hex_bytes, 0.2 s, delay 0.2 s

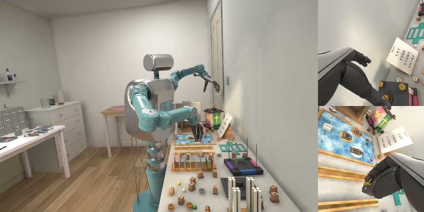R 211 421 1126, -1 100 -2, 65 2 76, 9, tips 15 34 125, 21 59 126, 4 58 126. L 425 173 1570, 0 100 0, -78 0 62, 96, tips 15 12 123, 21 -106 124, 4 -106 125. Base. Camera 507, -1 17 99, 100 8 0

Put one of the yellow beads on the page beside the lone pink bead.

85AA518717F07F47D6FFF800800800800800800800800800800800800800800800000800800800800800800800800800800800800
